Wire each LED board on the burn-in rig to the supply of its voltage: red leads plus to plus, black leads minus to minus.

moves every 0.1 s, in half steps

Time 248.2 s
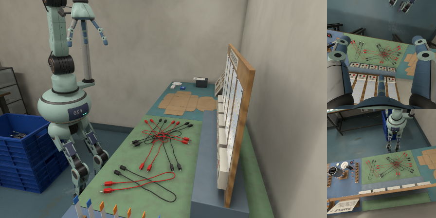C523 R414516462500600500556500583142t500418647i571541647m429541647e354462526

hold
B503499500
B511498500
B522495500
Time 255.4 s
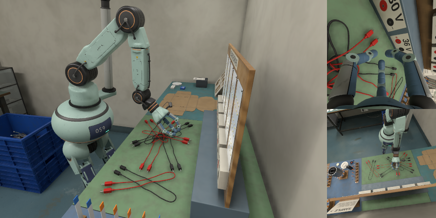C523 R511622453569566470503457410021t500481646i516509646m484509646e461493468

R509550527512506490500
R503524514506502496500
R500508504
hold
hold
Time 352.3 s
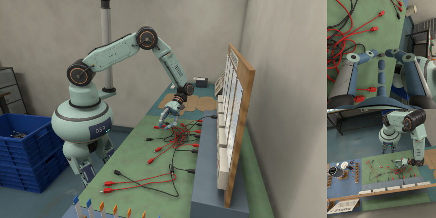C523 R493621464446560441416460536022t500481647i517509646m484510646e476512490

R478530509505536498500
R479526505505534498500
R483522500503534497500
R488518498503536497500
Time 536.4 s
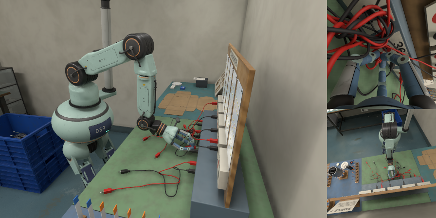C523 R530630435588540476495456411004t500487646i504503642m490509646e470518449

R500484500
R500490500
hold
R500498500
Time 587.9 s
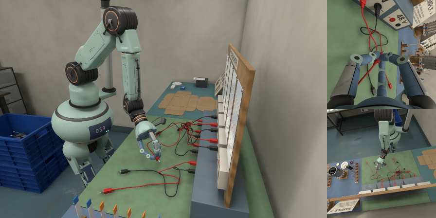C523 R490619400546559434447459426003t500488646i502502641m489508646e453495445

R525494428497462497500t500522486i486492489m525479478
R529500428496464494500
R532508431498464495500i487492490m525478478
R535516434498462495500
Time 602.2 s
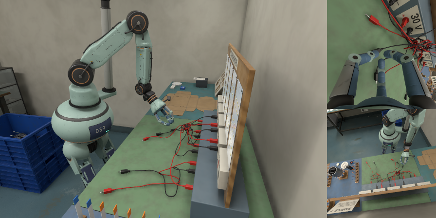C523 R503626485562568461483463409017t500483647i514508646m486508646e465497500

R474522524492510482500t500498500
R487510512
R497502503499502497500
hold
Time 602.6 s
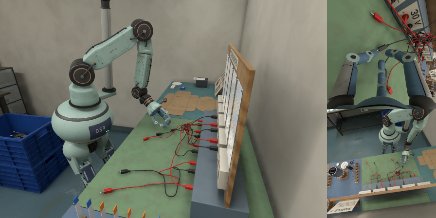C523 R500629488565561456476461411022t500481647i516510647m484509647e468504509

hold
R511498500498516499500
R520496499497530497500
R523494500497534497500
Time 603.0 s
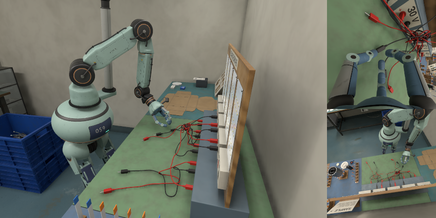C523 R502628488561560448466461415022t500481647i517510647m484509647e467504511

R522496498496532499500
R519508488498520499500
R518522481500508500500
R515528482
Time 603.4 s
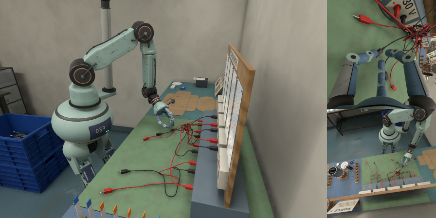C523 R506630485552559438452460422022t500481647i517510647m484509647e469507511

R511528489
R505522493
R503516497t500505500i495497500m504498500
R503512499
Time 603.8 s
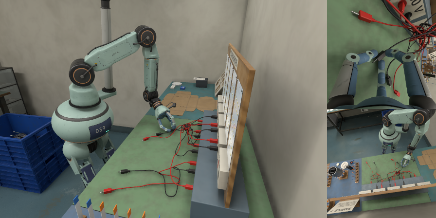C523 R508635483552559438452460422022t500481647i516510647m484509647e472512511

R500508500t500505500i495497500m504497500
R500504500t500505500m502499500
R498506499t500503498i493496496m505496497
Rt500506496i488493492m510493494
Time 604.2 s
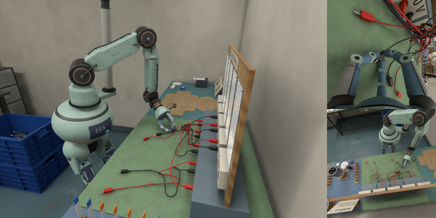C523 R508636484552559438452460422014t500487647i514508648m487509647e472513511

R499506497t500509495i483490489m514490491
Rm512491493
R498502499t500508496
R497496501
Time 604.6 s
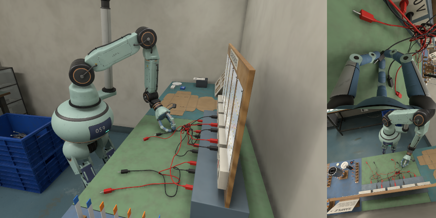C523 R508636483553559438452460422012t500488645i513508647m488508646e472513511

R497490501
Rt500506497i486493492m510493495
Rt500505498i488494493m508494496
hold
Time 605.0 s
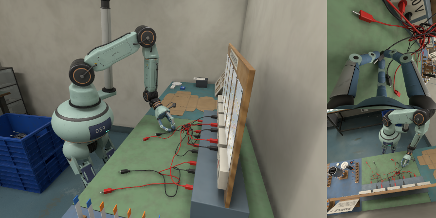C523 R508635483552559438452460422012t500487646i513507647m488508646e472512511

hold
Rm508495496
R498494499503496503500t500510495i483491490m514492492
R500484496508488512500t500516492i477488484m521488487
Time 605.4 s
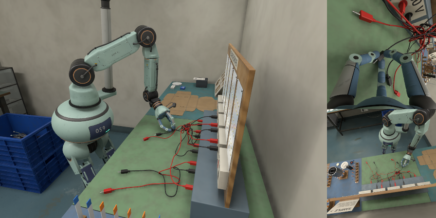C523 R508635484552560439454460421012t500486646i513507647m487507646e471511510

R496476492511484517500i476487483m521488486
R497470490511482517500t500516491i475487482m522487485
R495470490511482517500i475486482
R495470490511480517500t500514492i476487483m520488487
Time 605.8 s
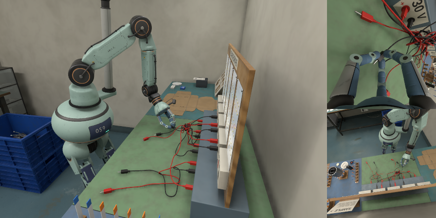C523 R507630482552569450468461414011t500488645i512507647m488508646e466499501

R496468488511480515500t500517491i474486480m523486484
R495466485510482512500t500515491i475486481m521487485
R493464485508482512500t500514493i476487483m520487487
R494462483509482510500
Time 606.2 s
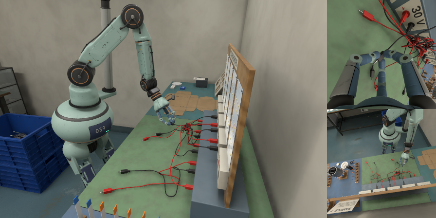C523 R506622480550579464487466407011t500488645i512507647m489508645e458487491

R494462481507482509500t500515492i475486482m521486486
R493462478505482508500t500514492i476487483m519487487
R493460478506480507500t500517491i473486480m522486485
R494462476506480507500t500516491i475487481m521487486
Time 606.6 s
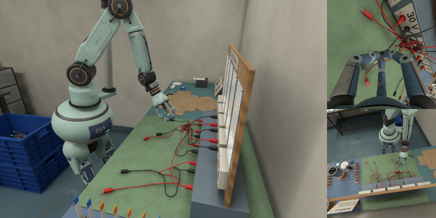C523 R504613475549583475502470404011t500488645i512507647m488507645e448478482

R493462474504482506500
R493460472502482505500t500514492i476487482m520488487
R494460470500480506500
R492462469500480506500t500516491i473486480m522486485
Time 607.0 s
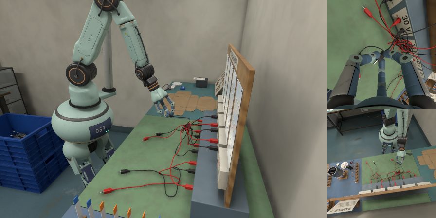C523 R503606470549586483516473405011t500488645i512507647m488508645e437471476

R492464469499480504500t500519489i471484476m525484482
R494464466497480503500t500521487i468483473m527483479
R494466466496480505500t500518489i471484476m525484482
R494468464495480507500t500514493i476487482m519487487
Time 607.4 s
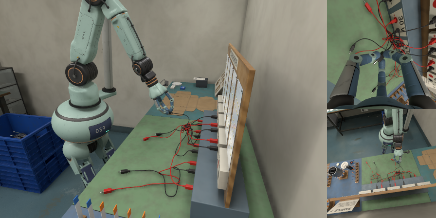C523 R501597463548587490533472410010t500488645i512507647m489508645e427467473

R494470464495480507500t500516492i473486480m522485485
R495470462495480507500t500515492i474487481m520486486
R496472460493478508500t500516491i473486479m522486485
R496476460493478508500t500515492i474487481m521487486
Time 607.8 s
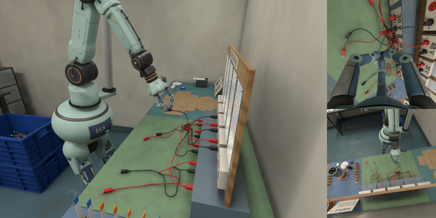C523 R500590455544589494549470418010t500488645i512507647m488508645e421465472

R498476461493478508500t500516491i473486479m522486485
R498478461492476510500t500519489i471484476m524484482
R500480461491476512500t500521487i468483472m527483479
R501482464491476512500
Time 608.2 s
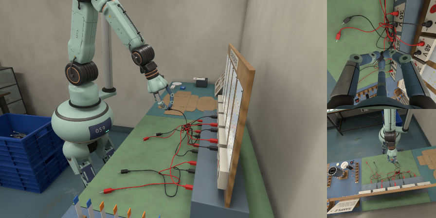C523 R500586447540592496563470429010t500488645i512507647m489508645e419464471

R501486464491474514500
R503486465491474514500
R503488465490474515500
R503492469492472516500
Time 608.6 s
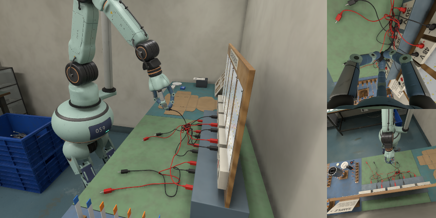C523 R500582439530595497580473447010t500488645i511507647m489508645e421465469

R506494472494470517500
R509494471493470519500
R508498473492472521500t501520489m526482480
R507500477493470519500
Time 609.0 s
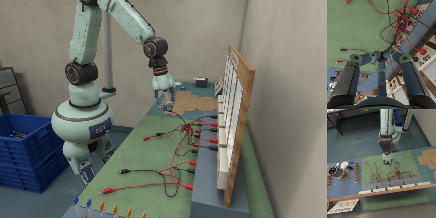C523 R501581432517599497593483468010t500488645i511507647m489508645e427468465

R506500483494476515500
Rt501517490i470484475m524484483
R500500500497498501500t501516491i471485477m522484484
Rt501513493i475487481m518487488
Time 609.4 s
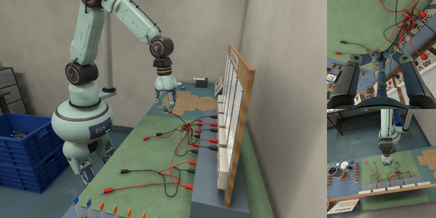C523 R502581430510599496597489478010t500488645i511507647m489508645e430470464

hold
R499498497t501515492i473486479m520486486
R497494497m521486486
R495492496i473486478
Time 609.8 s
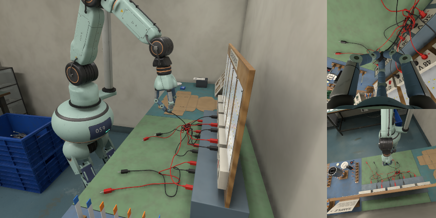C523 R501581430510599495597489479010t500488645i511507647m488508645e429470464

R493492495
R493492495
R494492493
R494492493
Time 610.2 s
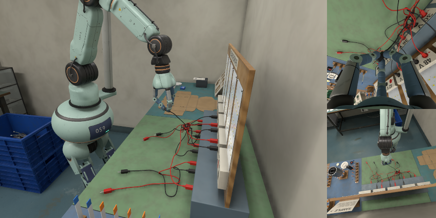C523 R500579429511599495597489479010t500488645i511507647m488508645e428469464

R493492495
R493492495
R493492495
R494492493
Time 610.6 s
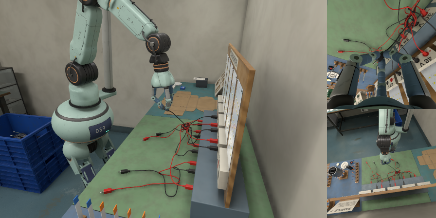C523 R498577428511599495597489479010t500488645i511507647m488508645e426468465

R494492493
R494492493
R493492495
R493492495
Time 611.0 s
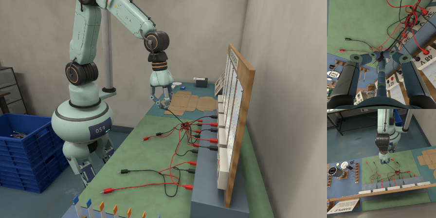C523 R497576426511599495597489479010t500488645i511507647m488508645e425468465

R493490495
R494490493
R494490493t501518490i469484474m523484483
R493492495t501520488i467483470m526482480
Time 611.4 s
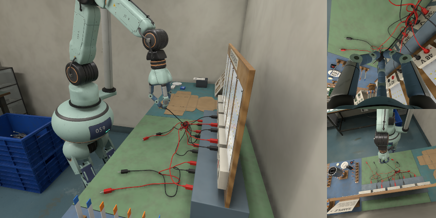C523 R496574425511599495597489479010t500488645i511507647m488508645e424467465

R493492495t501523486i465481466m529481476
R492490493
R492490493
R493490495t501522486
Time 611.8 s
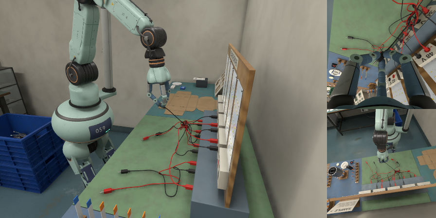C523 R495572424511599495597489479010t500489645i511507647m489508645e422467465

R493490495
R494490493
R492492493
R492492493
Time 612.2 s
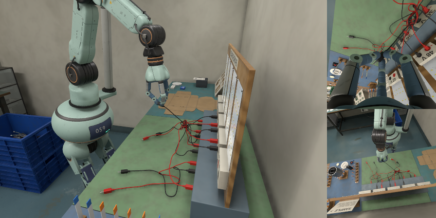C523 R493570423511599495597489479010t500489645i511507647m489508645e421466466

R491490495
R493490495
R494490493
R494490493
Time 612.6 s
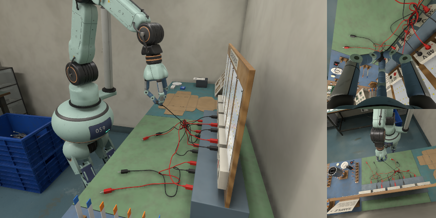C523 R492569422511599495597489479010t500489645i511507647m489508645e420466466

R491490495t501521487i464481465m528480477
R491490495
R492490493
R492490493
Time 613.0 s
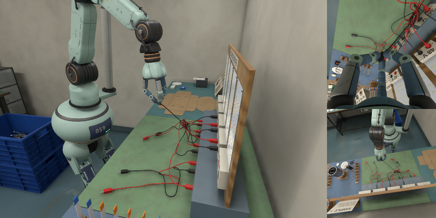C523 R491567421511599495597489479010t500489645i511507647m489508645e419465466

R492490493
R492490493
R492488493
R492488493
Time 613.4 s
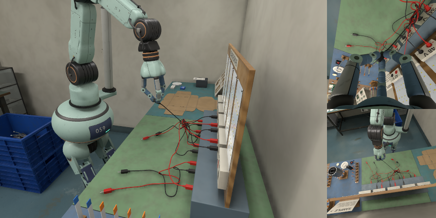C523 R489566419510599495597489479010t500489645i511507647m489508645e418465467

R492488493
R490488492
R489488494
R491488495
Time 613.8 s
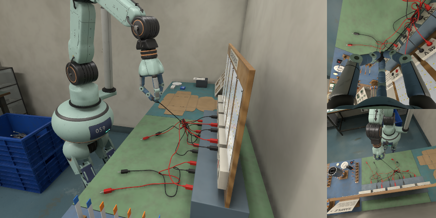C523 R488564418511599495597489479010t500489645i511507647m489508645e417464467

R492488493
R492488493
R492488493
R490488492
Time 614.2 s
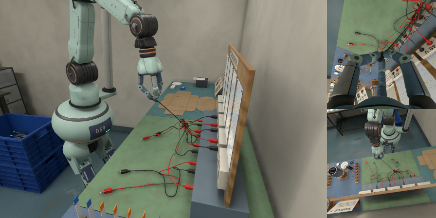C523 R487562417510599495597489479010t500489645i511507647m489508645e416464467

R498500499t501521487i464481463
R501502503
hold
hold
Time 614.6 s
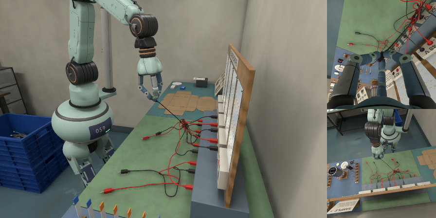C523 R487563417510599495597489479010t500489645i511507647m489508645e416464467

hold
hold
hold
hold
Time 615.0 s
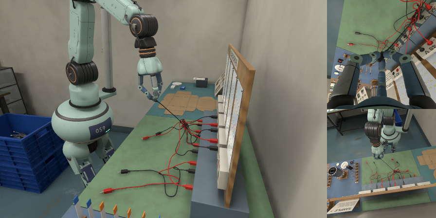C523 R487563417510599495597489479010t500489645i511507647m489508645e416464467

R497494497
R496490494
R494488493
R491488495
